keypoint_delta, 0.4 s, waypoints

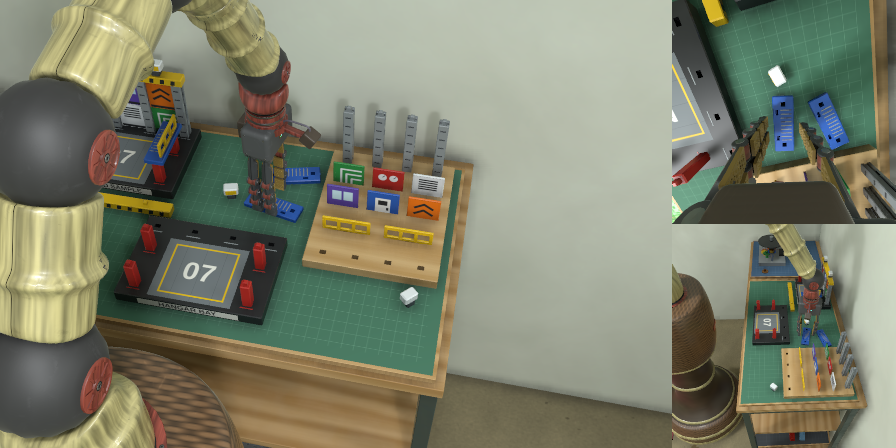R -107 1039 953, 0 100 0, 40 0 92, 50. Base. Camera 1094, 0 76 65, 100 -1 0

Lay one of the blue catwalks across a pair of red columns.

R500521500501500500502500500 B500500500
